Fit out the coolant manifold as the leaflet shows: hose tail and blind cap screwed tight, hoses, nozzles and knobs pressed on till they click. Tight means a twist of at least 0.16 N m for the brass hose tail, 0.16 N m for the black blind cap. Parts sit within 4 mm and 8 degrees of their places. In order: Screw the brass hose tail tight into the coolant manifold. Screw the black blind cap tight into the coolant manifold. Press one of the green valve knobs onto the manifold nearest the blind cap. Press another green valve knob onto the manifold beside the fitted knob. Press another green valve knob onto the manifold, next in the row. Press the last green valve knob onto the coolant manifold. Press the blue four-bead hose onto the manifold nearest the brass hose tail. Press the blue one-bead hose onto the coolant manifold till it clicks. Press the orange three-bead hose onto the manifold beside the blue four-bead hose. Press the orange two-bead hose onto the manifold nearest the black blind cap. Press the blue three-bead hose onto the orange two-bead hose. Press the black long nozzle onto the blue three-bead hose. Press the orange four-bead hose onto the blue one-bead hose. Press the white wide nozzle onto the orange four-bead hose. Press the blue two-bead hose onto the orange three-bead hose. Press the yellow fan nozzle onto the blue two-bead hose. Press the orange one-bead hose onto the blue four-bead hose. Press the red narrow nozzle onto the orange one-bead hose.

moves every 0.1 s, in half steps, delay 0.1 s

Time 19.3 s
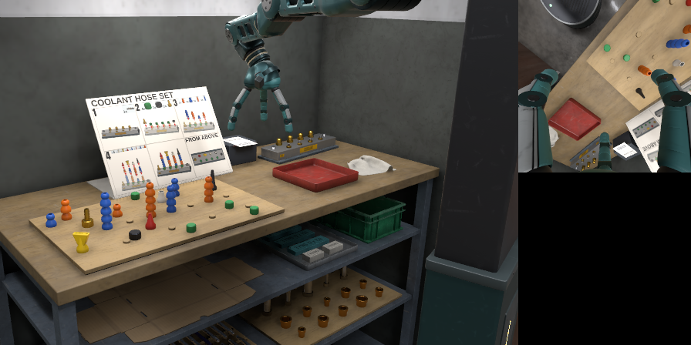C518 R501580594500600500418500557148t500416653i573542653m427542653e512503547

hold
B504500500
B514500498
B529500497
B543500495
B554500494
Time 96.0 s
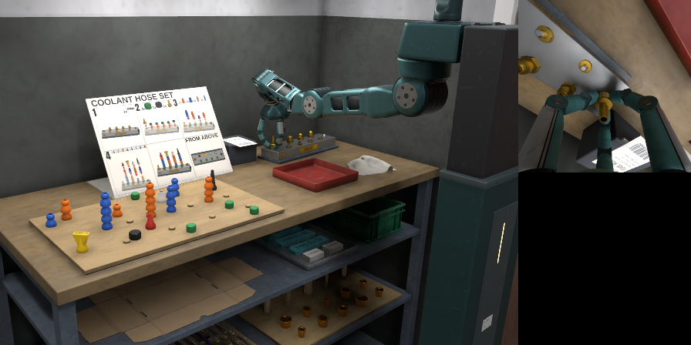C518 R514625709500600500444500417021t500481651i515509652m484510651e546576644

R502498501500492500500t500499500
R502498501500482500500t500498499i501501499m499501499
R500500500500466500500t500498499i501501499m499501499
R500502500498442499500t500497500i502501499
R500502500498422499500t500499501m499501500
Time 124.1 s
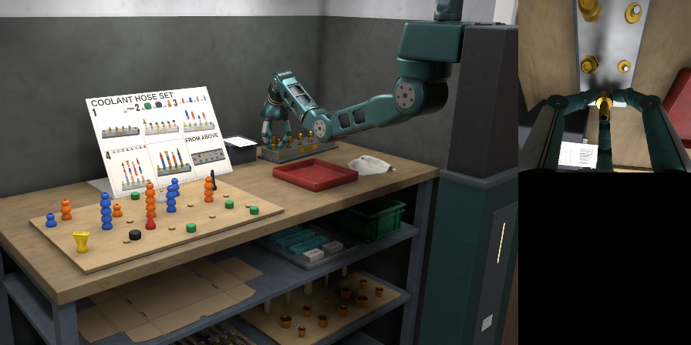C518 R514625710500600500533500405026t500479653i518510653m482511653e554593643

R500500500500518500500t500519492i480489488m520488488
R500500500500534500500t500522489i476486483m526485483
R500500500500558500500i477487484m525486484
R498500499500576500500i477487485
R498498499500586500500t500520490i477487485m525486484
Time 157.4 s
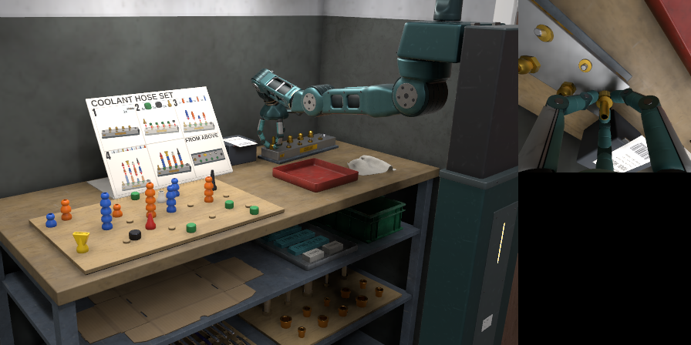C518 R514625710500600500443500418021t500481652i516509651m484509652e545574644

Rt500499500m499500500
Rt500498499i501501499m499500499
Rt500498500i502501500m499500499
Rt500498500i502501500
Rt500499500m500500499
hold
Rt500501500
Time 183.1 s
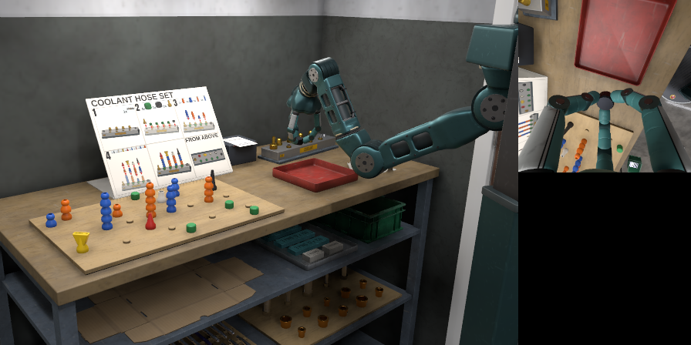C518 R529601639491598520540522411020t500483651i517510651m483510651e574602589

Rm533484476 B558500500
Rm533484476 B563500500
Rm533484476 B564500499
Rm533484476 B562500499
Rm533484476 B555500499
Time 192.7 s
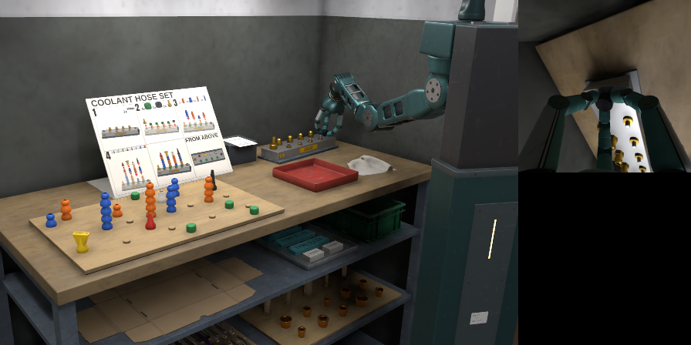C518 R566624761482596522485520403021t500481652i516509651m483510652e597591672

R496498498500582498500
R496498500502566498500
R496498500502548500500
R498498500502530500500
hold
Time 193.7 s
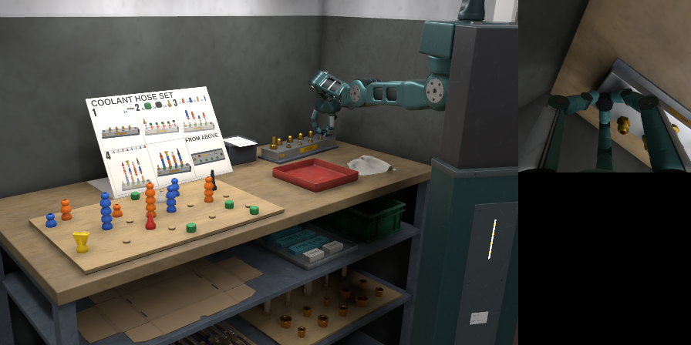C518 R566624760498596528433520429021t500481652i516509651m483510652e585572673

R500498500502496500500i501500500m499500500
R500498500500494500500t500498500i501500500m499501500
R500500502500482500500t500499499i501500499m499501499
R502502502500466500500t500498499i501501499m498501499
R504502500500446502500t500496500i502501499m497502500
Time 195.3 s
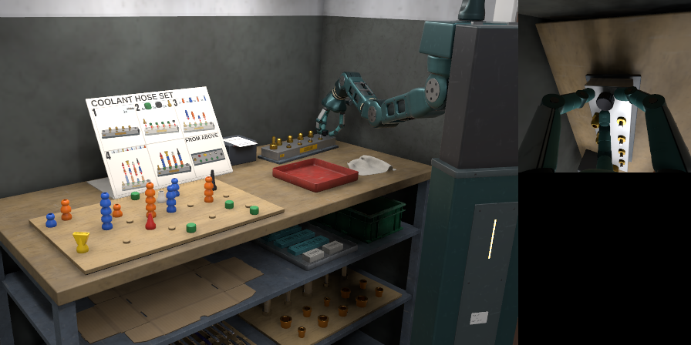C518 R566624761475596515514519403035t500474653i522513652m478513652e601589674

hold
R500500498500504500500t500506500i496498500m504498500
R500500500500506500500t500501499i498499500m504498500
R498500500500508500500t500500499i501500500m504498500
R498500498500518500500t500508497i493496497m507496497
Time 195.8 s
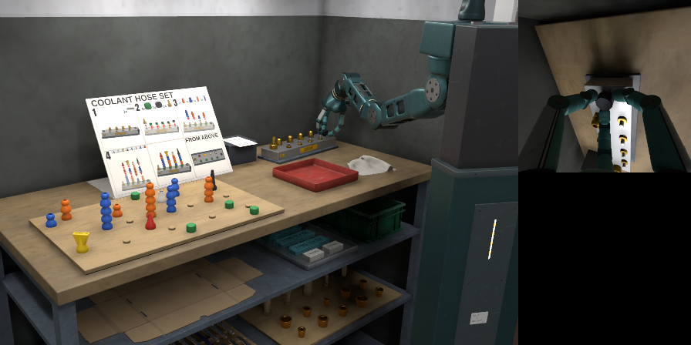C518 R566624761475595516510519402026t500479653i519511653m481511653e601590673

R500500498500532500500t500519492i479488488m519489489
R500502498498554500500t500524488i474485483m523486484
R498500498498572498500t500522489i476486485
R496500498500582498500t500523488i475485484m524486484
R496498498500580498500t500525486i473484482m527484481
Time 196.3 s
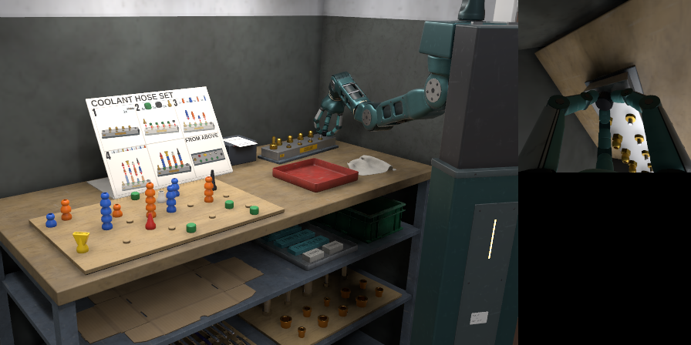C518 R566624760482596523475518405022t500481652i517510651m484509652e595590671

R498498498500566500500t500528484i470482479m530483478
R498498498500548500500t500529483i468481477m531482476
R498498498500528500500t500526485i471483480m528483479
Rt500521489i478486486m522487485
Rt500523488i475485484m525485483
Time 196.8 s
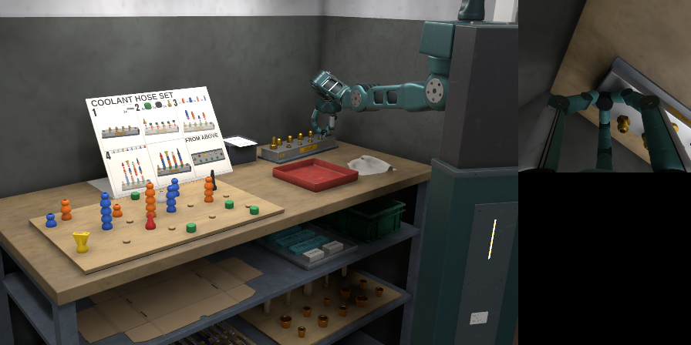C518 R565624760496596529431518430021t500481652i517510651m484509651e586575673

Rt500526485i472483480m528483479
Rt500521489i477486486m523486485
R500498498500498500500t500507497i492495496m508495496
R500498498500496500500t500499500i501500500m499500500
R500498500500494500500t500499500m499501500
R500500500500492500500t500499500i501501500m499501500
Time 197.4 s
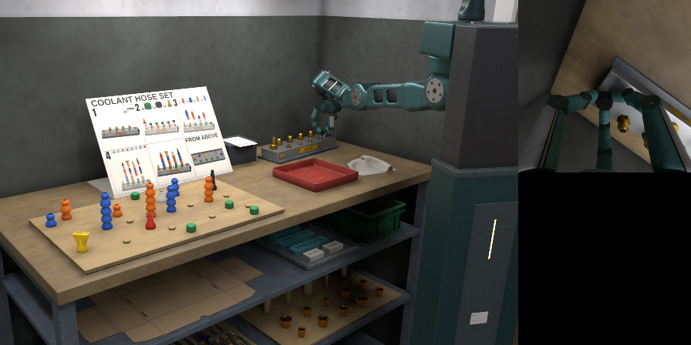C518 R565624760496596528432518429025t500479653i518510652m482510652e586575673

R502500500500482500500t500498500i501501500m499501500
R502500500502468500500t500497499i503502499m497502499
R504500500502446500500t500497499
R504500500500426502500i502501500m498501500
R504500502500418502500
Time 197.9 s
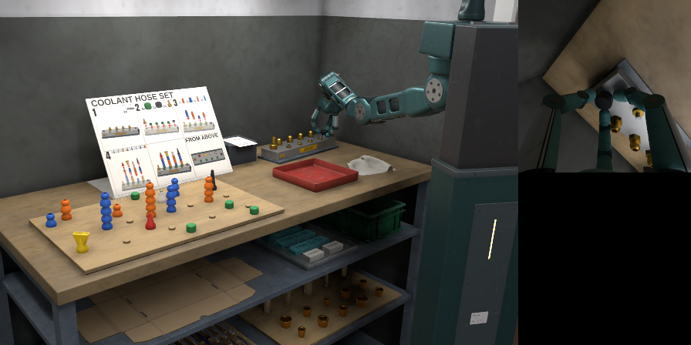C518 R565624760488596526457519412032t500475652i521512651m479512651e590586671

R504500504500418502500m499501501
R502500504500432500500i501500501
R502498504502450502500
R500498500500472502500
Rt500499500
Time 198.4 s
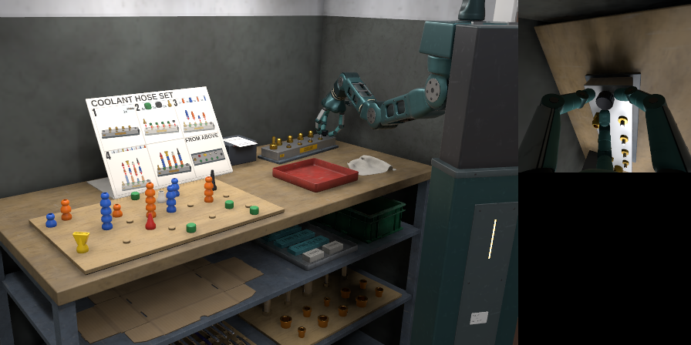C518 R566624761475596515512519403034t500475652i522513652m478513652e600590673

hold
hold
R500502502502502500500t500504500i496498500m504498500
R500502502502504500500
R500500500500504500500t500504500i496498500
R500500500500504500500t500504500i496498500m504498500
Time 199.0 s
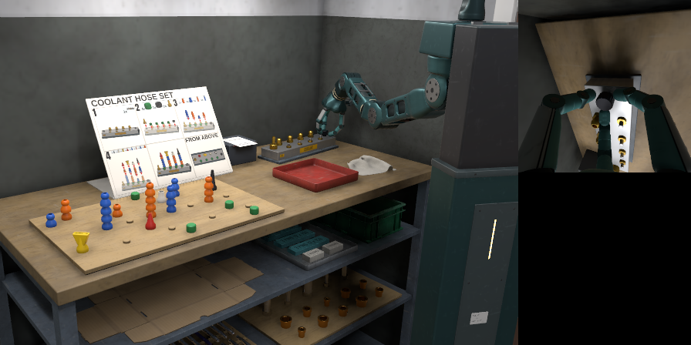C518 R566624761475595515513519403029t500477652i520512652m480511652e601590674

R500500500500506498500t500504500i496498500m504498500
R500500500500508498500t500504500i500500499m499500500
R498500500500518500500t500504498i493496497m507496497
R498502500500532500500t500515492i479488488m521488488
R498502498500554500500t500524486i468482478m532482477
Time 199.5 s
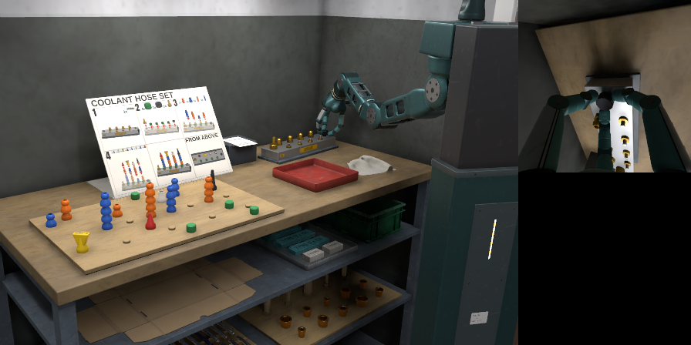C518 R566624761476596517506519402025t500480653i519511652m481511653e600590673

R498500496500572500500t500526485i466481475m534480474
R496500498500580500500
R496498498500580500500i468482477
R496498500502568500500t500525485
R496498500502550498500
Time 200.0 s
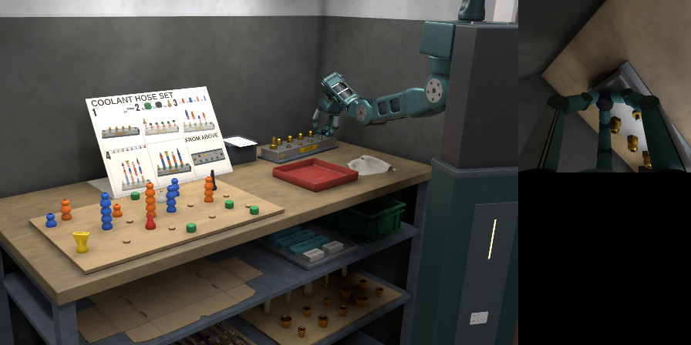C518 R566624760490596527449518416021t500482651i516509651m483510652e590585671

R498498500500526500500
R500498500500510500500
hold
hold
hold
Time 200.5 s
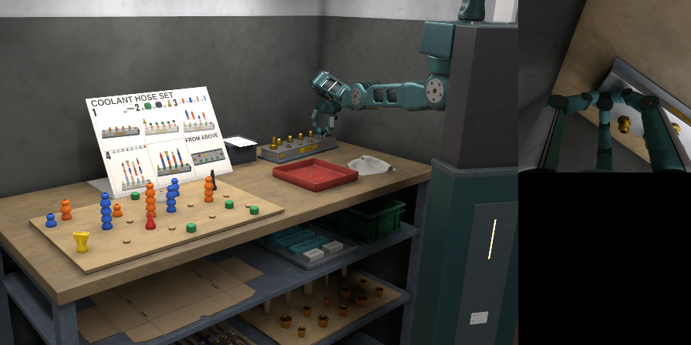C518 R566624760497596529431519430021t500482651i516510651m483510652e586574673

hold
hold
R500496502
hold
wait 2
R500496500502498500500t500513494i482490491m518489490
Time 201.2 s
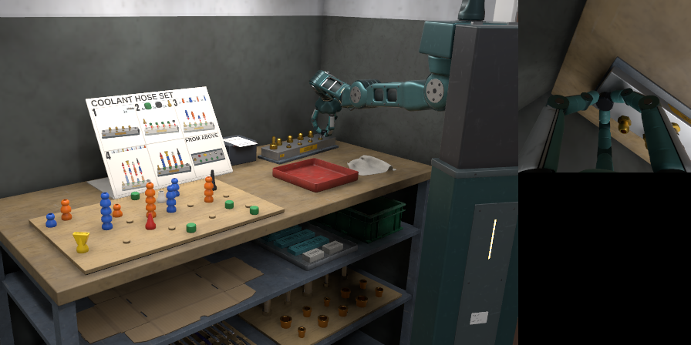C518 R566624760497596529431519430021t500482651i517510651m483510652e586573673

R500496500502496500500t500499500i499500500m501500500
R500498500500494500500i501500500m499500500
R500498500500492500500t500499500m499501500
R500500502500482500500t500499499i501500499m499501499
R502502502500468500500t500498499i501501499m498501499
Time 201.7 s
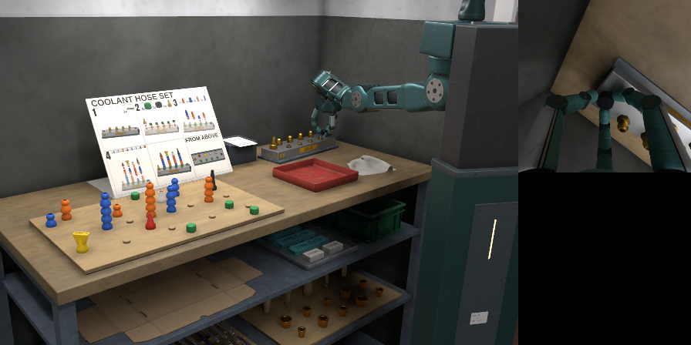C518 R566624760495596529435519426026t500479652i519511652m481511653e586576672

R502502500500446500500t500497499i502501499
R504502500500426500500t500498500m498501500
R506500502500418502500
R504500502500418502500t500499501m498501501
R502500502500432502500t500498501i501500501
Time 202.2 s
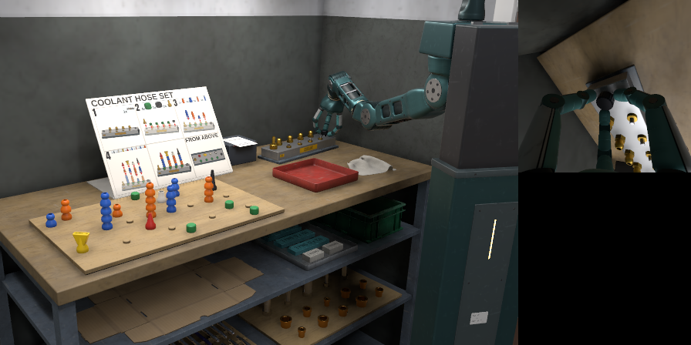C518 R566624761481596522484519403031t500477651i521512651m479512652e595590671

R500500502500450500500
R500500502500472500500
hold
hold
hold
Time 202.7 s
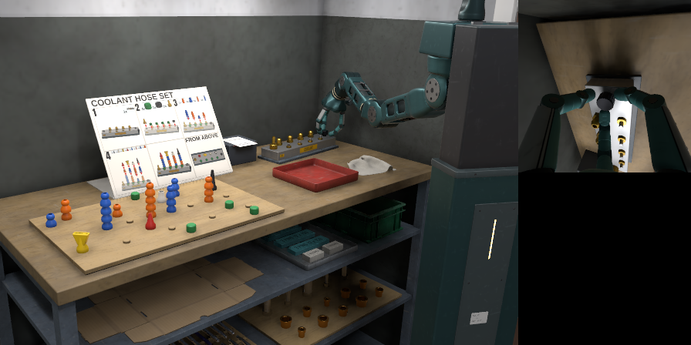C518 R566624761475596515515519403034t500475652i522513652m478513653e601589674

hold
Ri501500500
R500502498
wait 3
R498500500500502502500t500504501i496498501m505497500
R498500500500504502500
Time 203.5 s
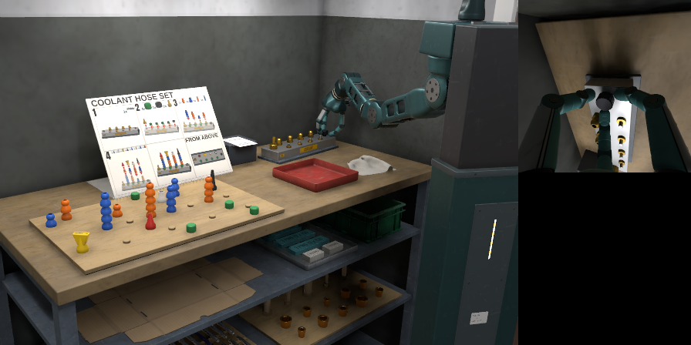C518 R566624761475596515514519403034t500475652i522513652m478513653e601589674

Rt500504500i496498500
R500502498498504500500t500506500i499499500
R500502498498506500500m501500499
R500500500500508500500t500505498i492496497m508496497
R500502498500518500500t500515492i479488488m521488488
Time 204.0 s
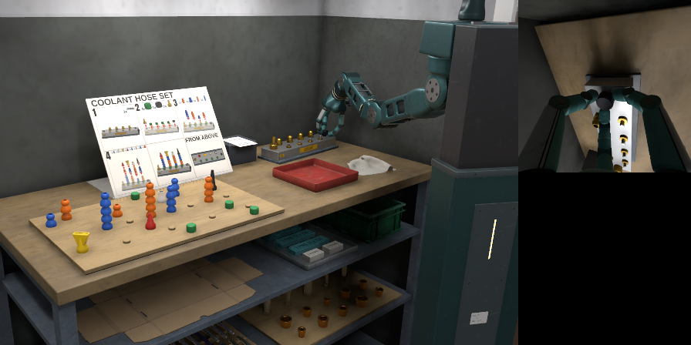C518 R566624761475596516510519402026t500480654i520511653m481511653e601590674

R500502498500532500500t500525485i467481477m532481477
R498500498500554500500t500528483i466480474m535480473
R496500496500572500500i467481476
R496498496500582498500
R496498498500580498500
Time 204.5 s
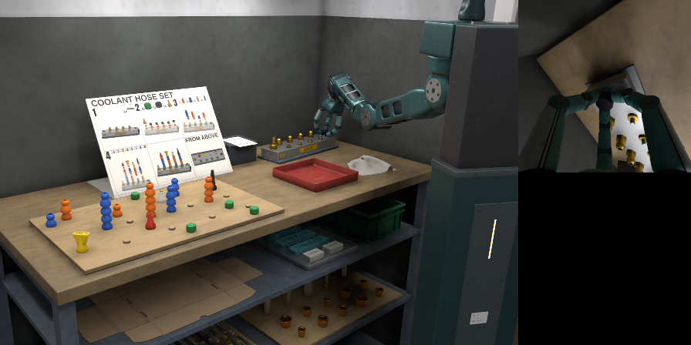C518 R566625761483596524468518407021t500481652i517510651m484509652e595591671

R496498498500566500500m534481474
R496498498500550500500
R498498500500528500500
hold
hold
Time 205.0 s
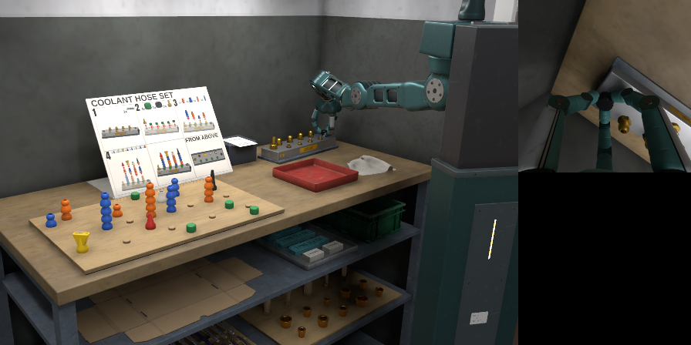C518 R566625761496596529431518430021t500482652i517510651m484509652e586574673

hold
R500498500500498500500t500514493i482490490m519489489
R500498498502496500500t500499500i499500500m501500500
R500498498502496500500i501500500m499500500
R500498500500492500500t500499500i501501500m499501500
R500500500500482500500t500499499i501501499m499501499
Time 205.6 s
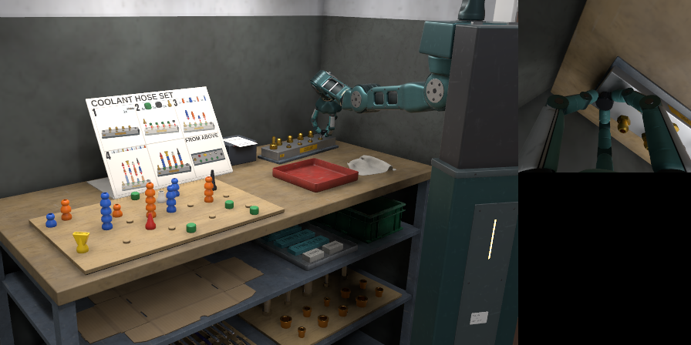C518 R565624760495596529432518429025t500479653i518511652m482510653e586577672

R500500500500466500500t500498499i502501499m498501499
R502502500500446500500t500497500i503502500m497502500
R504500502500426500500t500497500i502501500
R506500502500418500500t500499500
R504498504502418502500t500499500m498501500
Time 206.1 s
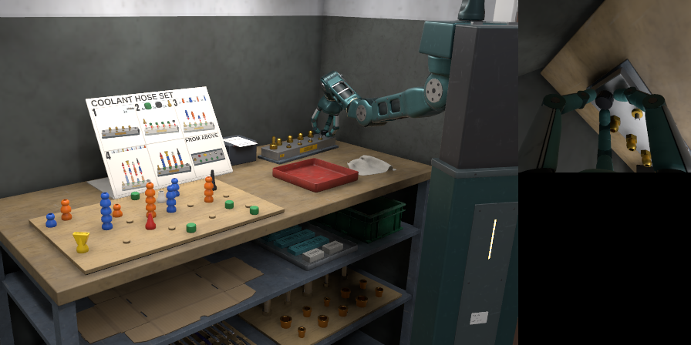C518 R565624760485596525464518409032t500476652i521512652m479512652e593589671

R502500504502432502500i500500501
R502500502500450502500t500499500i501500501
R500500500500472500500
hold
hold
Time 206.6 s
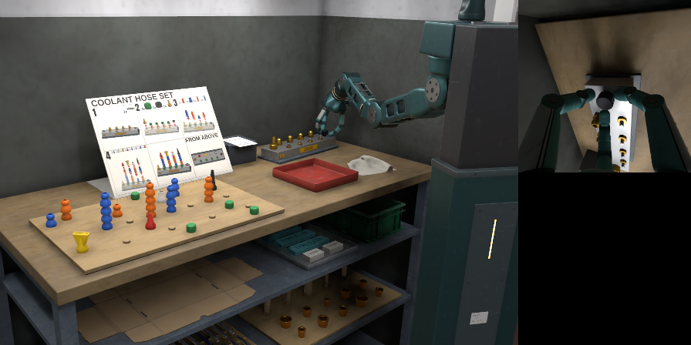C518 R566624761475596515514519403034t500475652i522513652m478513652e601589674

R500500500
Rt500502500i498499500m502499500
R502500500500502502500t500504500i496498500m504498500
R502500500500504502500
R502500500498506500500t500504500i496498500m504498500
R500500500498506500500t500504500i496497500m504498500
